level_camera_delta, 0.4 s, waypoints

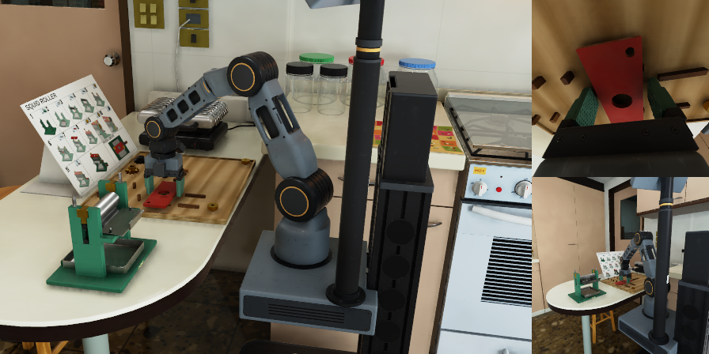R -273 644 1466, 0 100 -1, 99 0 -15, 78. Base. Camera 1436, 1 38 93, 100 -2 0

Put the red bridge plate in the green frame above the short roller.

R500504500500500500460 B500500500
